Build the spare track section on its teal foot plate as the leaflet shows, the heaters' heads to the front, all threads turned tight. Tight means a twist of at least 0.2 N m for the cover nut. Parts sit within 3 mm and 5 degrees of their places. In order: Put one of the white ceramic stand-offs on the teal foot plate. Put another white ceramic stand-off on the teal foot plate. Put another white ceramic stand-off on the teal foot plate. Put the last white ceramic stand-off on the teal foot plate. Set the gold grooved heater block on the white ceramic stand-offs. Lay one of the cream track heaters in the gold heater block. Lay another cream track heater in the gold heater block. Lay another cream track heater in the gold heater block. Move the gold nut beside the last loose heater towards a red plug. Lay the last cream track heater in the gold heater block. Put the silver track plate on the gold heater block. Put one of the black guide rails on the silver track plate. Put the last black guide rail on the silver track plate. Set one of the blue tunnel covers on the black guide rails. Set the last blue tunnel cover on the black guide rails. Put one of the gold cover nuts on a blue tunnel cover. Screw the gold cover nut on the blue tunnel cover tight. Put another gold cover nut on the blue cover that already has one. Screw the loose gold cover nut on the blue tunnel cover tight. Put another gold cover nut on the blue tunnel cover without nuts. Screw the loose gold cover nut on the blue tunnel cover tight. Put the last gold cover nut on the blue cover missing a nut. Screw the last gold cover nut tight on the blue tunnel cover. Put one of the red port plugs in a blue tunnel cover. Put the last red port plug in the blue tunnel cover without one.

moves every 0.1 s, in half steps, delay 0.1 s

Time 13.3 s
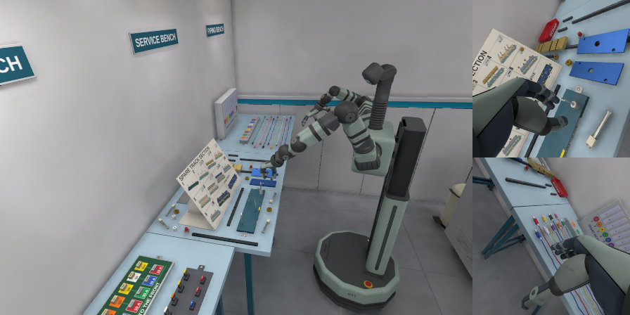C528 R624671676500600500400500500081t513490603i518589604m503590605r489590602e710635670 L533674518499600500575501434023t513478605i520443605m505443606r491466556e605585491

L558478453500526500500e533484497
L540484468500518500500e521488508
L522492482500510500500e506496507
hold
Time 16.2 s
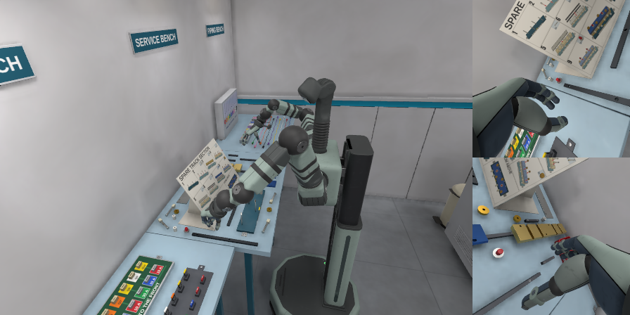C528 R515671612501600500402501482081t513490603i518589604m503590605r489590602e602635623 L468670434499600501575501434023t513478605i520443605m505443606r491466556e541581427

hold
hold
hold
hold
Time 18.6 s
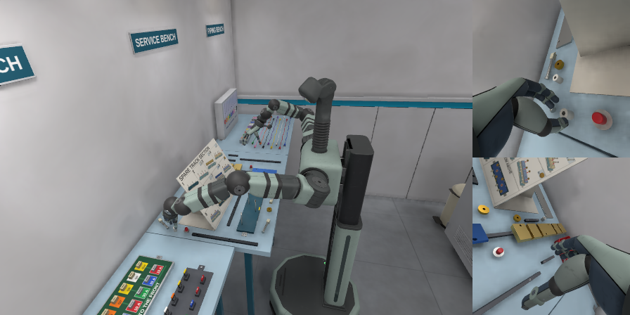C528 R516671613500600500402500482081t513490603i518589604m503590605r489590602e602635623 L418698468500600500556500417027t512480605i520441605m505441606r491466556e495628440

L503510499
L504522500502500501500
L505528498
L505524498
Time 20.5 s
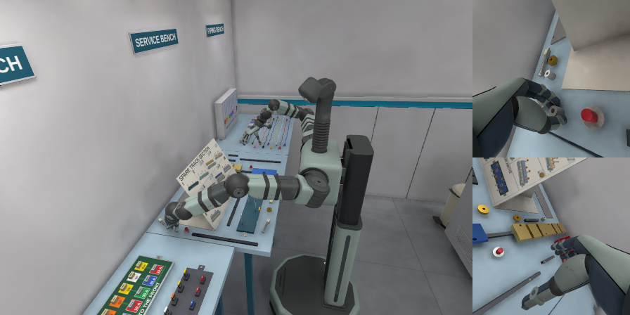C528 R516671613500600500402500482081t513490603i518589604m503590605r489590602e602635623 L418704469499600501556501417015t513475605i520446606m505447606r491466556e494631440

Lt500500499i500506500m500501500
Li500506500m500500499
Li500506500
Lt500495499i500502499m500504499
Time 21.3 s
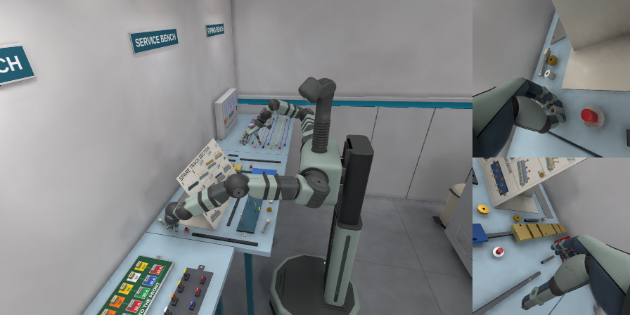C528 R516671613500600500402500482081t513490603i518589604m503590605r489590602e602635623 L418704469499600501556501417009t513473604i520453605m505450606r491466554e494631440

L503464499i499505498r500500498
L519444490500504500500r500500498
L546430474500510500500
L573430459500514500500r500500498
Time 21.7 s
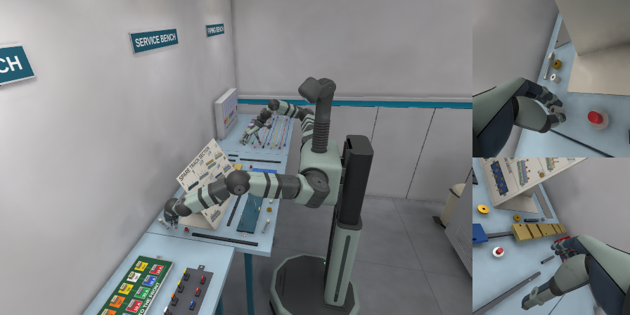C528 R516671613500600500402500482081t513490603i518589604m503590605r489590602e602635623 L421695467499600501554501416009t513473604i520453605m506450605r491466551e498620438

L594438448500520500500
L607448448500524500500t501488496i498505498m499507497r500499498
L616456458501528498500t501486496i498506498m499508497r500499498e558426477
L621470484501532498500e556434493
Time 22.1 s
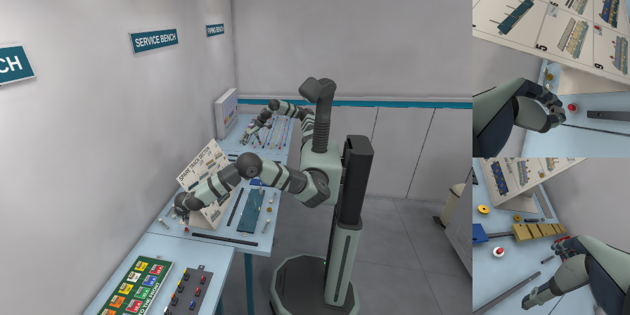C528 R516671613500600500402500482081t513490603i518589604m503590605r489590602e602635623 L438684458499600501543501410009t513473604i520453605m506450605r491466549e507605435

L624484517501534498500r500499498e550442521
L620498545498534499500e541452543
L612510566498534499500t501486495r500499499
L606514576499534497500
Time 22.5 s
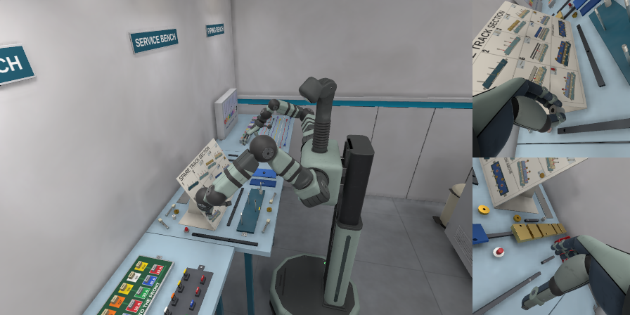C528 R516671613500600500402500482081t513490603i518589604m503590605r489590602e602635623 L467680462498600501517501401008t513472604i520453605m505450606r491464547e520590442

L606512576501536498500
L609502573500542500500
L611492569500548500500
L609486562501552498500
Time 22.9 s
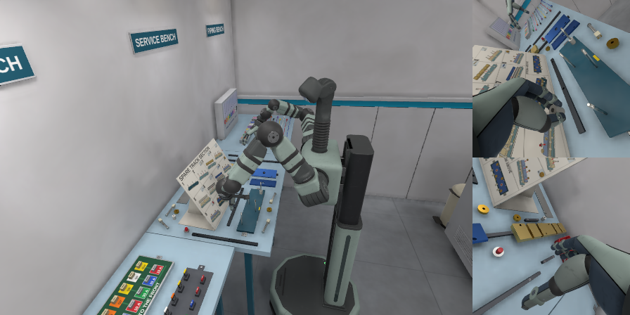C528 R516671613501600500402500482081t513490603i518589604m503590605r489590602e602635623 L491682479499600500487500401008t513472604i520452605m505450606r491464547e529584455

L606480555501554498500
L585486540500544500500
L557504526500530500500
L530512511501516498500
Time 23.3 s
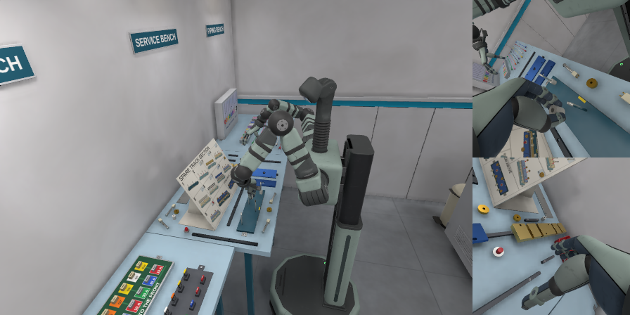C528 R516671613500600500402500482081t513490603i518589604m503590605r489590602e602635623 L510679489499600500456500410008t513472604i520452605m505450606r491464547e536581463

L510508502
hold
hold
hold
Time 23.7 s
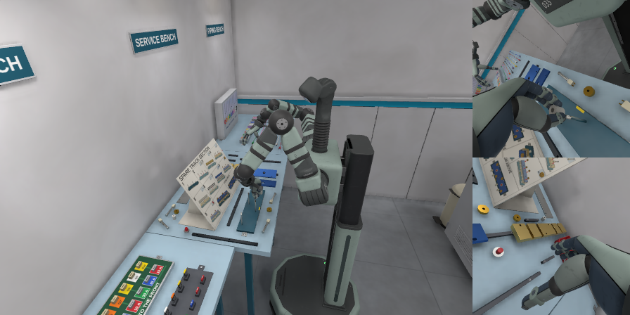C528 R516671613500600500402500482081t513490603i518589604m503590605r489590602e602635623 L513681491500600501450500414008t513472604i520452605m505450606r491464547e536582465

L498504495
L495510492500502500500
L496512492t500487496m500509496
L500512494
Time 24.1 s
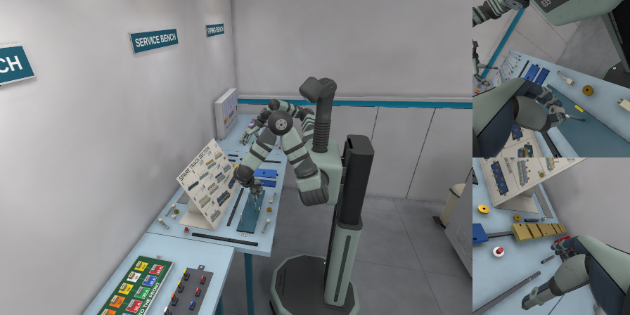C528 R516671613500600500402500482081t513490603i518589604m503590605r489590602e602635623 L513682491500600500449500414008t513472604i520452605m505450606r491464547e535583465

L501510496
L503508499
L503504499
L501502496
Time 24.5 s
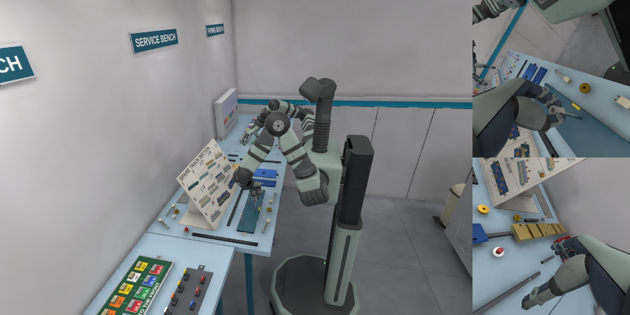C528 R516671613500600500402500482081t513490603i518589604m503590605r489590602e602635623 L512684490500600500449500414009t513472604i520453605m506450606r491464547e533584465

hold
hold
hold
hold
L503514499501500503500
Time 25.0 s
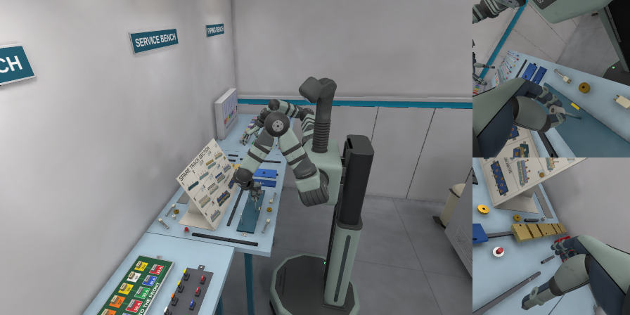C528 R516671613500600500402500482081t513490603i518589604m503590605r489590602e602635623 L512685490500600500449500414009t513472604i520453605m506450606r491464547e533584465

L502530501
L502540501
L501542498
L501544498
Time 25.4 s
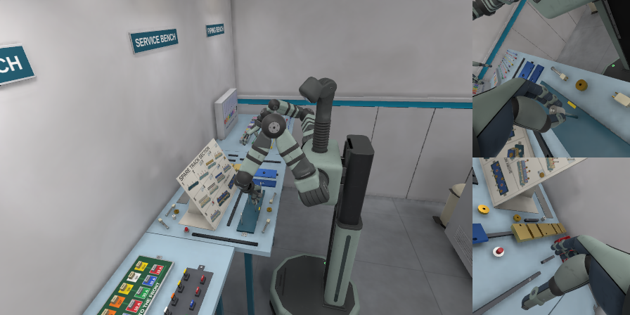C528 R516671613500600500402500482081t513490603i518589604m503590605r489590602e602635623 L512691490499600501449500414009t513473605i520453605m506450605r491464547e527588468

L503542499
L503536497
L501528496
L501516498
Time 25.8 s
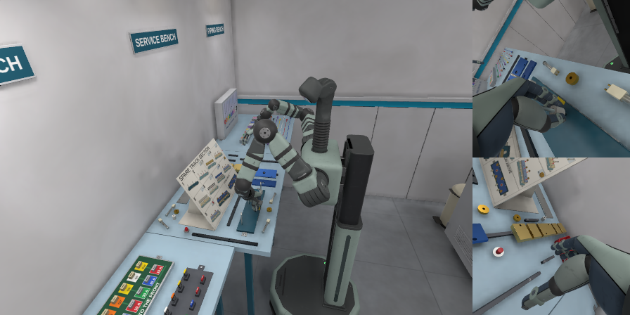C528 R516671613500600500402500482081t513490603i518589604m503590605r489590602e602635623 L513699490499600501449500414009t513473605i520453605m506451605r491464547e522592469

hold
hold
Lt501489497i499504499m499506497
Lt500496499i500501499m500502499
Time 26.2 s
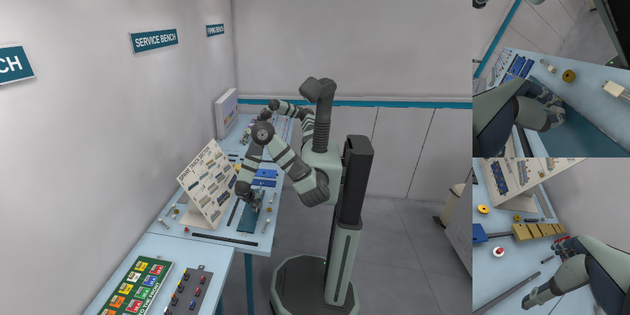C528 R516671613500600500402500482081t513490603i518589604m503590605r489590602e602635623 L512701490499600501449500414009t513473605i520453605m506451605r491464547e520593469

Lt500501500i500499500m500499500
hold
Lt500501500i500499500m500499500
Li500499500m500499500
Lt500503500i500497500m500497500
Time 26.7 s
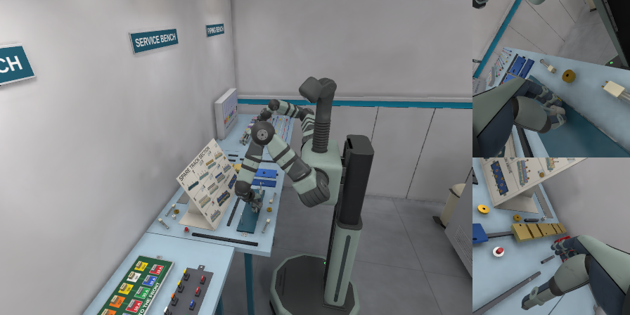C528 R516671613500600500402500482081t513490603i518589604m503590605r489590602e602635623 L512701490499600501449500414013t513475605i520451605m506449606r491464547e520593469

Lt500506500i500491500m500493500r500501502
Lt500504500i500492500m500494500r500501504
Lt500501500i500495500m500497500r500501504
L501496496i500499500r500501505
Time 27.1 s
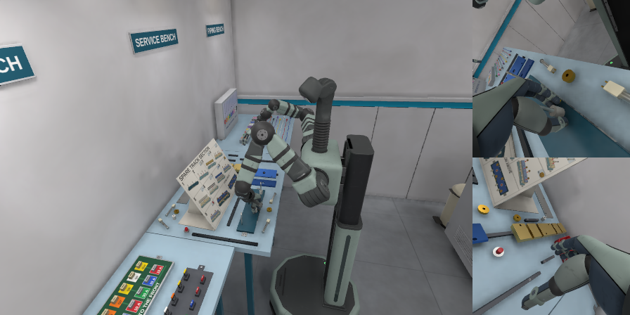C528 R516671613500600500402500482081t513490603i518589604m503590605r489590602e602635623 L512702490499600501449500414024t512479605i520443605m506442606r491465550e520593469

L501478496t500499500m500501500r500501504
L501456498r500501504e533474497
L503434499e550464493
L503422499e557458485
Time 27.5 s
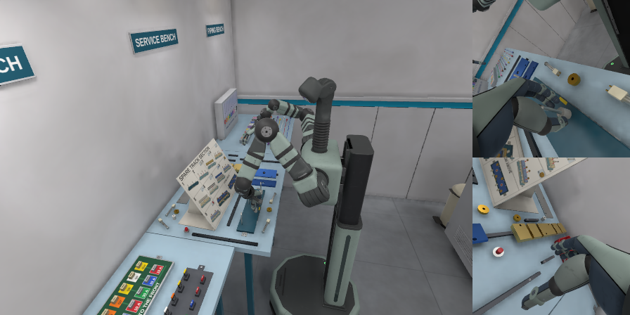C528 R516671613500600500402500482081t513490603i518589604m503590605r489590602e602635623 L512695490499600501449500414023t512479605i520443605m506443605r491466555e524590469

L501430498
L501446498
L501472498
L501492498
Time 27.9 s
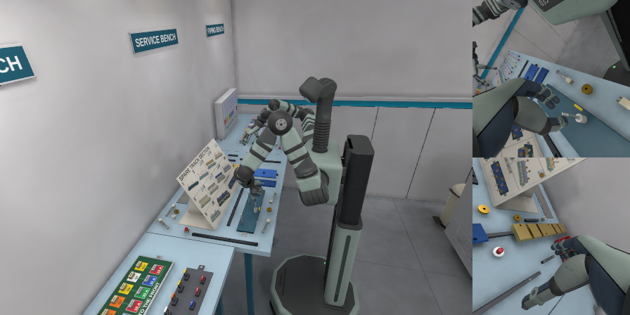C528 R516671613500600500402500482081t513490603i518589604m503590605r489590602e602635623 L513681490499600501449500414023t512479605i520443605m506443605r491466555e536582465

hold
hold
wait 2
L501500496
L500500496
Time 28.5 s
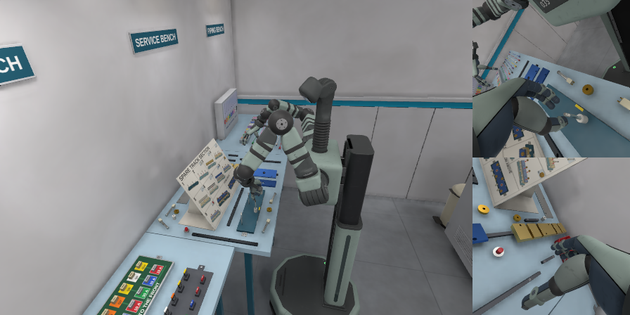C528 R516671613500600500402500482081t513490603i518589604m503590605r489590602e602635623 L513681490499600501449500414023t512479605i520443605m506443605r491466555e536582465

hold
hold
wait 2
Ri501500500r500493501
Rm501500500r500468497
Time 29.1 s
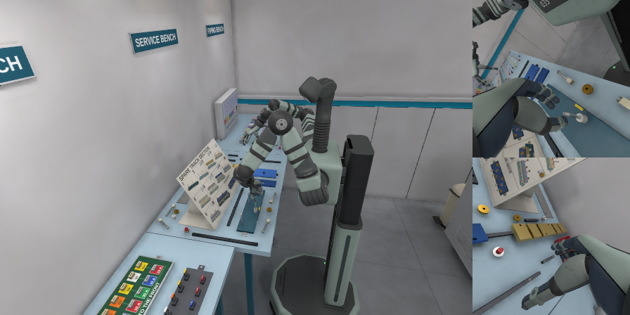C528 R516671613500600500402500482081t513490603i518589604m503590605r489588602e602635623 L512681490499600501449500414023t512479605i520443605m506443605r491466555e536582465

Ri502500500m502500500r501447475
Rr502456458
Rr501479463
Rr501496480
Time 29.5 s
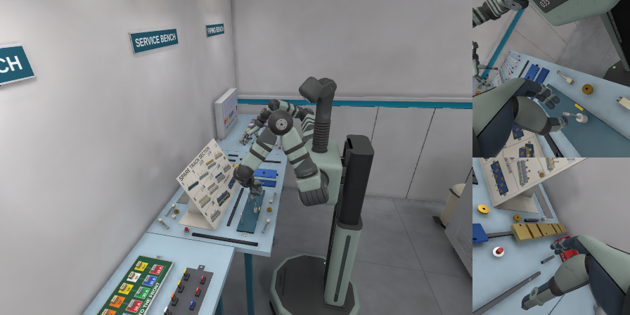C528 R516671613500600500402500482081t513490603i520589604m505590605r491534570e602635623 L512681490499600501449500414023t512479605i520443605m506443605r491466555e536582465

hold
Rr500500495
R496492494t500503501i500494501m500497500 L497494490500494500500
R486478491500498500500t500507501i500490501m500493500 L488482481500486500500
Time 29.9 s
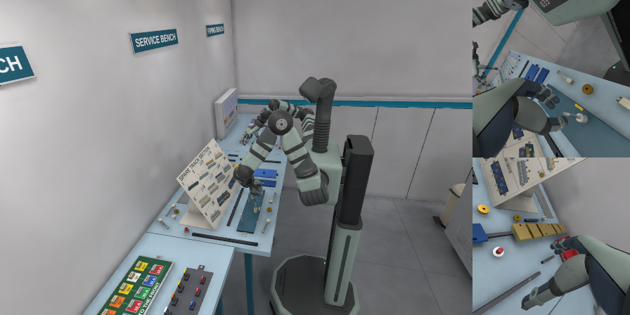C528 R515671613500600500402500482081t513490603i520587605m505589605r491533556e602634623 L512681490499600501450500413023t512479605i520443605m506443605r491466555e536582464

R462484482500492500500t500509501i500489500m500490500 L471478457500472500500
R429512467500486500500t500510500i500490500m500489500 L451482430500456500500
R403536457500482500500t500510500i500490500m500489500 L438486415501444498500
R390546452500480500500t500511500i500490500m500489500 L434488409501438498500
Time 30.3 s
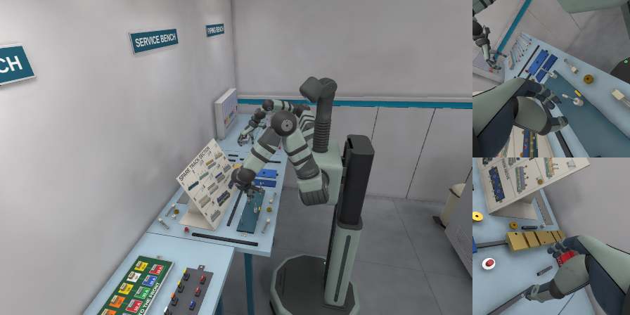C528 R504671608501600500403501474062t513501604i520574605m505577605r491533556e595627622 L504677479499600501473500404023t512478605i520443605m506443605r491466555e537580457

R385550453499478502500t500511500i500489500m500489500 L432488408500436500500
R387552453499478502500t500512500i500489500m500489500 L434486409499436502500e496502466
R390550452499478502500t500511500i500495500 L434486407499436502500e485508490
R388550452499478504500t500503500i500496500m500495500 L436486408498436499500e475512497
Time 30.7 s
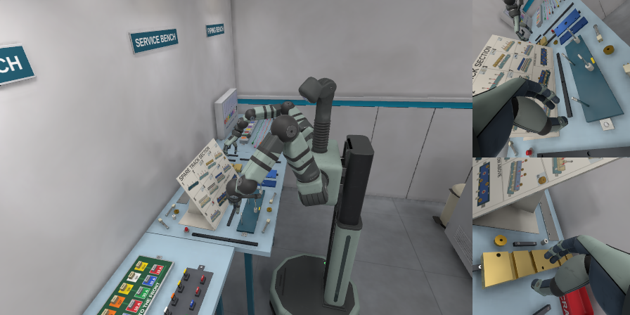C528 R479682598502600500409501459035t513514605i520561605m505564605r491533556e571620615 L489674459499600501522501402023t512478605i520443605m506443605r491466555e536580445

R389550454499480504500t500503500m500496500 L436486410500438500500e482510487
R397548457501482503500t500502500m500498500 L436486414500440500500
R420544463501484503500t501513497i499493498m500494498r500501498 L446488422500448500500
R453540476499490502500t500502500i501500500m500499500r501500500 L459490440499460502500
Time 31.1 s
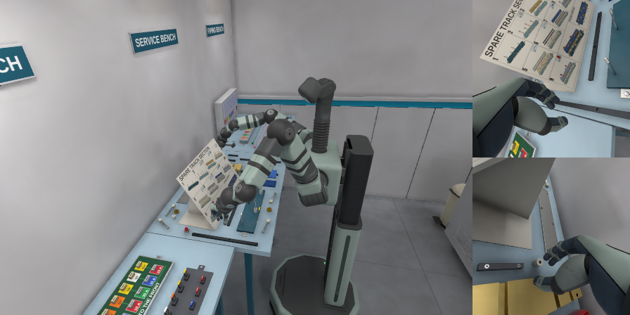C528 R456693589501600500416501446027t513519605i520558605m505559605r491534556e546626602 L474671440500600501563501423023t512478605i520443605m506443605r491466555e533582442

R480530490i500502500 L477492464499474502500
R496514500r500500501 L494494487
hold
hold
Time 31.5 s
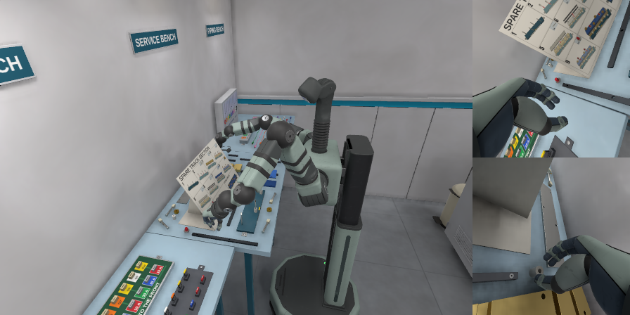C528 R451699587500600500418500443025t513521605i520558605m505558605r492534556e538632597 L470670433499600501575501434023t512478605i520443605m506443605r491466555e532582439

L502500501500500500500
hold
hold
R506498500
R506496500
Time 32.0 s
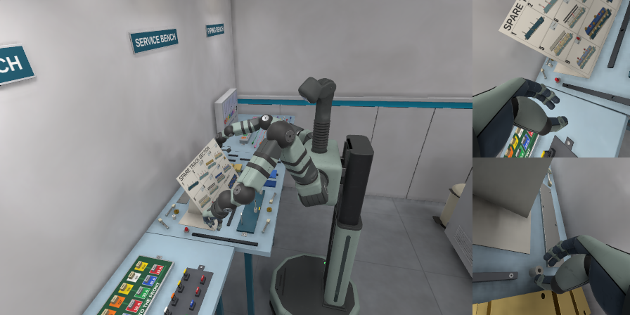C528 R451699587500600500418500443025t513520605i520559605m505558605r492534556e538632597 L470670433499600501575501434023t512478605i520443605m506443605r491466555e532582439

hold
hold
hold
R502512501
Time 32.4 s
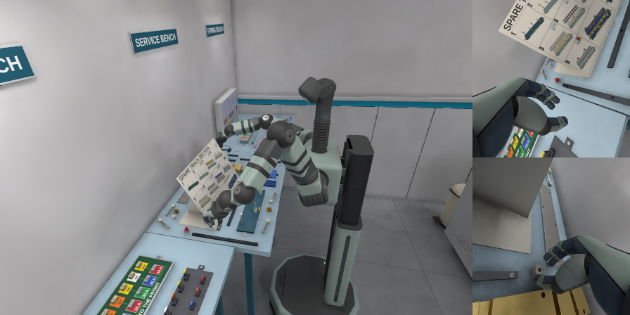C528 R451698587500600500417500444025t513520605i520559605m505558605r492534556e539631597 L470670433499600501575501434023t512478605i520443605m506443605r491466555e532582439

R502524501500498500500
R502528501
R502524501
R502514501502500501500
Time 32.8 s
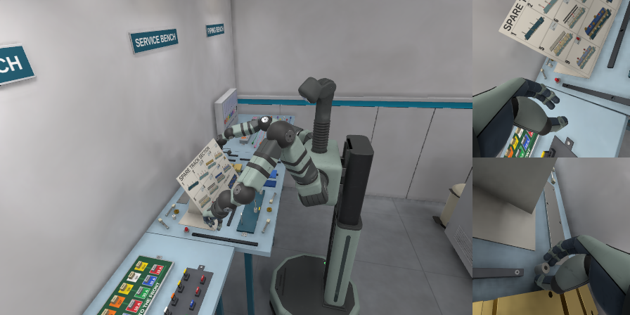C528 R451703587500600500418500443025t513520605i520559605m505558605r492534556e538634597 L470670433499600501575501434023t512478605i520443605m506443605r491466555e532582439

hold
hold
Rt500503500m500498500
Rt500506500i500496500m500495500
Rt500506500m500495500
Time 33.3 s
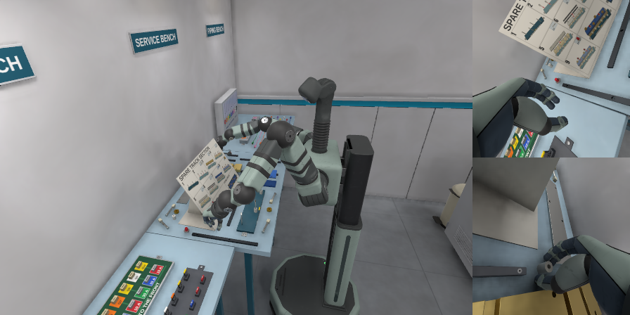C528 R451705587500600501418500443023t513522605i520558605m505557605r492534556e537635597 L470670433499600501575501434023t512478605i520443605m506443605r491466555e532582439

Rt500505500m500495500
Rt500505500i500496500m500495500
Rt500505500m500495500
Rt500500499i500496501m500499500
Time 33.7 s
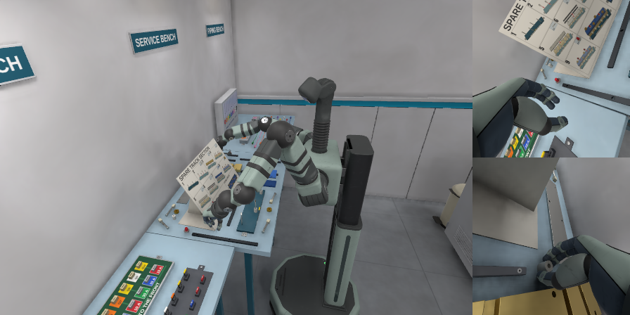C528 R451705587500600500418500443012t513527605i520553605m505551606r492534556e537635597 L470670433499600501575501434023t512478605i520443605m506443605r491466555e532582439

Rt500503499i500501500m500498499
Rt500508497i500498499m500496498r500500499
Rt501514496i499496498m500494497r500500497
R503496499t501515495i499493498m500493497
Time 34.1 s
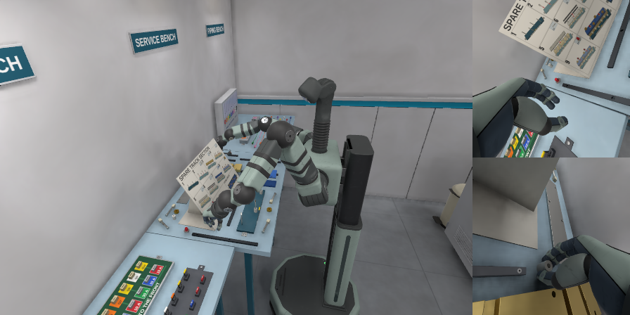C528 R451705587500600500418500443010t513529604i520553605m505550605r492534555e537635597 L470670433499600501575501434023t512478605i520443605m506443605r491466555e532582439

R503478499r500500498
R507456498r500500498
R527440495500502500500t501512496i499492497r500500498
R554438493500504500500r500500498e550458538
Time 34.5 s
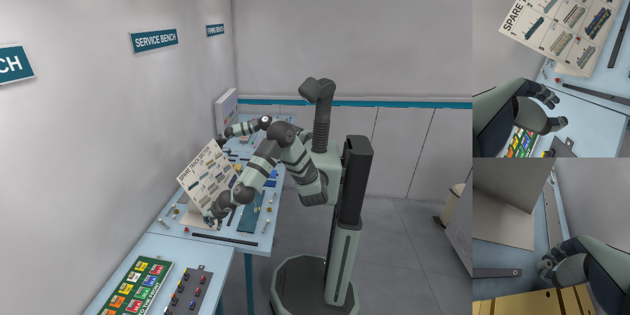C528 R452699587500600500418500443007t513531604i520553605m505548605r492534552e541629598 L470670433499600501575501434023t512478605i520443605m506443605r491466555e532582439

R587458490500506500500
R614484487500506500500r500500498
R623494484500506500500
R623496480500506500500
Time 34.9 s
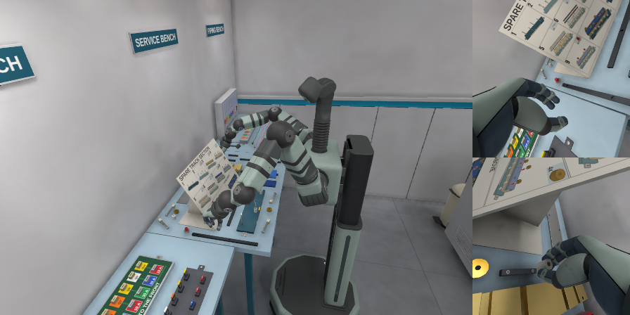C528 R472691585500600501415500447007t513531604i520553605m505548605r492534550e561623612 L470670433499600501575501434023t512478605i520443605m506443605r491466555e532582439

R621494468499506497500r500501498
R614490453499506497500e581512530
R591484427501504498500
R567480406500502500500
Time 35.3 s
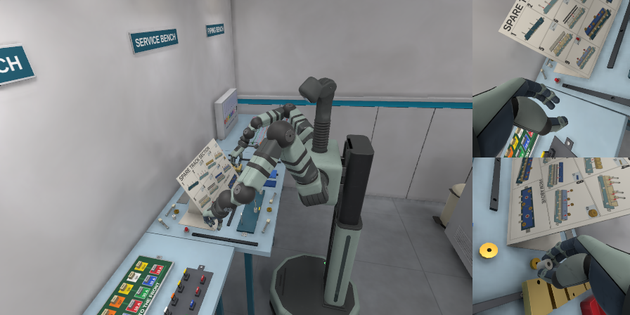C528 R494690578500600500413500451007t513531604i520553605m505548605r492535548e576624619 L470670434499600501575501434023t512478605i520443605m506443605r491466555e532582439

R540476389m500496499r500501499
R517474380
R505472378
R503472377e421442432
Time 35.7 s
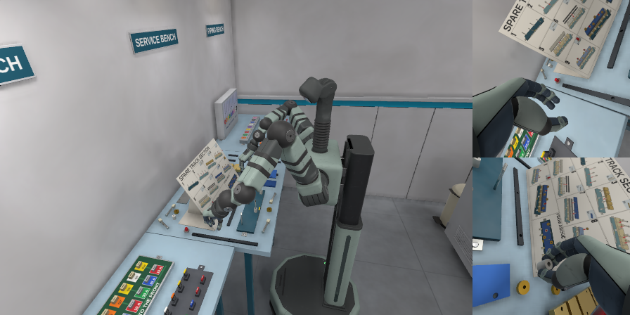C528 R504685556500600500412500452007t513531604i520553605m506548605r492536547e572617614 L470670434499600500575501434023t512478605i520443605m506443605r491466555e532582439

R503472377498498499500
R505472378
R504470380498498499500
R504474382
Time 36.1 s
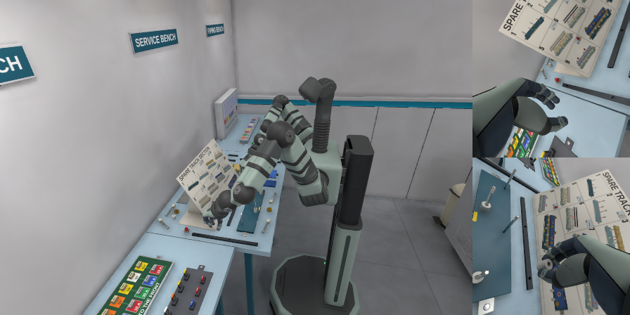C528 R504679529500600500413500451007t513531604i520553605m506548605r492536547e556603597 L470670433499600500575501434023t512478605i520443605m506443605r491466555e532582439

R504488397e455476410
R504504420
R504522456
R502532488
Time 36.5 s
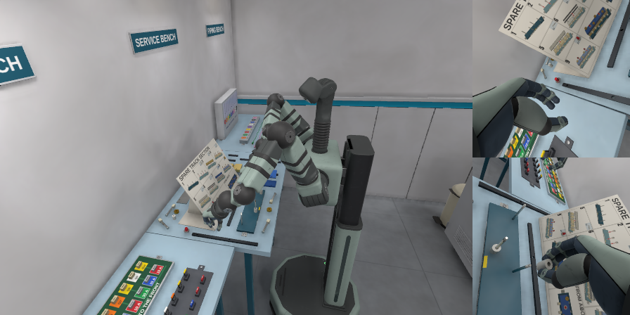C528 R505678505501600500413501451007t513531604i520553605m506548605r492536547e545597575 L470670433499600501575501434023t512478605i520443605m506443605r491466555e532582439

R503524503
hold
R504500501
hold
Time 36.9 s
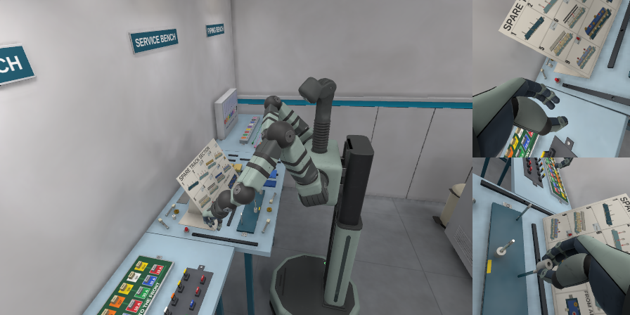C528 R505682505501600500413501451007t513531604i520553605m506548605r492536547e544599574 L470670433499600501575501434023t512478605i520443605m506443605r491466555e532582439

R502500501500498500500
R500506506
R500514511499498502500t502512496i498491497m499496498
R501516509
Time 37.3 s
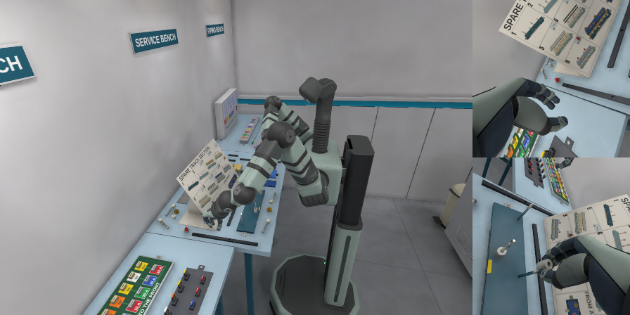C528 R505683506501600500413501450007t513531604i520553605m506548605r492536547e543600575 L470670433499600501575501434023t512478605i520443605m506443605r491466555e532582439

R503514503
R504508501t501510497i498492498m500498499
Rt501507498i499493498m501499499
hold
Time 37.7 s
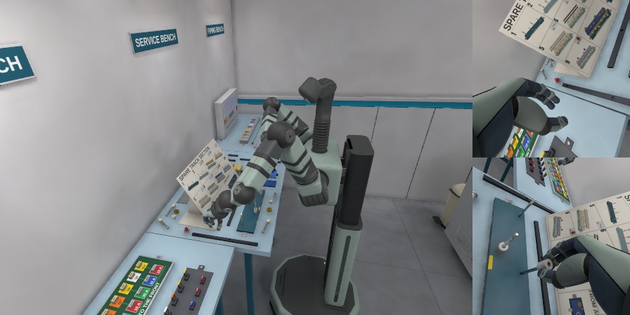C528 R505686506500600500414500449007t513530604i520553605m505548605r492536547e542601575 L470670433499600501575501434023t512478605i520443605m506443605r491466555e532582439

hold
hold
R501514503500502500500
R501532503
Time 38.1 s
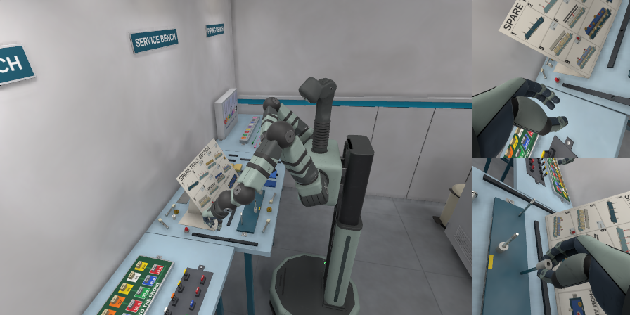C528 R505686506500600500414500450008t514530604i520553605m506548605r492536547e541601575 L470670433499600501575501434023t512478605i520443605m506443605r491466555e532582439

R502540501
R502542501
R501542503
R503542503
